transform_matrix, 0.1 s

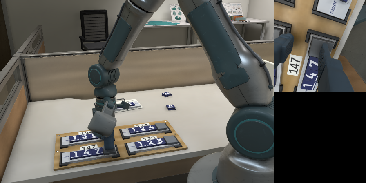R 380 263 37, -11 2 -99, -98 17 11, 52. Base. Camera -323 473 532, 84 -38 -38, -41 -91 0
matrix: -0.170 -0.979 -0.109 0.380 -0.985 0.169 0.018 0.263 0.000 0.110 -0.994 0.037; gripper: 0.052
base: 0.000 0.000 0.000

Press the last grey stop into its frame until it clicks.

matrix: -0.170 -0.980 -0.105 0.371 -0.985 0.169 0.018 0.265 0.000 0.107 -0.994 0.044
